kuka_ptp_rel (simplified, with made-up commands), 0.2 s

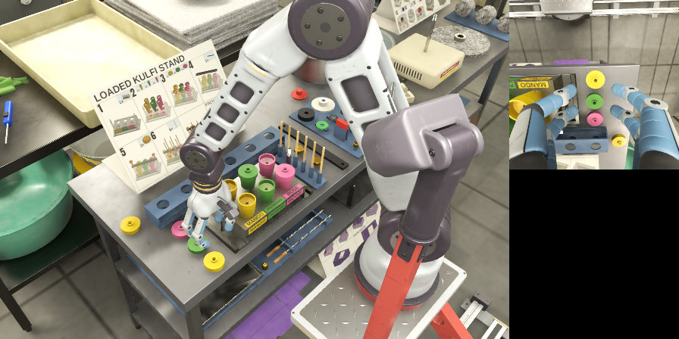R joints -29 23 129 1 29 -62, 589 199 126, -1 1 -100, 0 100 1, 51, tips 18 -33 147, 18 33 146, -18 33 146, -18 -33 146. Torso joints 503. Camera 36 609 992, 51 -50 -70, -70 -72 0

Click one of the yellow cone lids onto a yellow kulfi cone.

PTP_REL {A1 -0.60, A2 5.44, A3 0.52, A4 -0.35, A5 -6.00, A6 0.85}
